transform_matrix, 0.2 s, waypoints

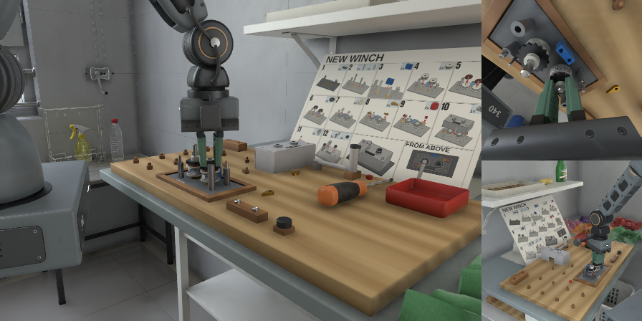R 390 7 76, 0 0 -100, 98 -18 0, 14. Camera 234 -589 219, 33 92 -24, 94 -34 0
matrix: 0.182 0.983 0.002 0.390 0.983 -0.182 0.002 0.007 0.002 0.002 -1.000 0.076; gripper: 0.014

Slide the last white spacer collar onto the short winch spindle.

matrix: 0.182 0.983 0.003 0.390 0.983 -0.182 0.002 0.007 0.002 0.002 -1.000 0.076; gripper: 0.029
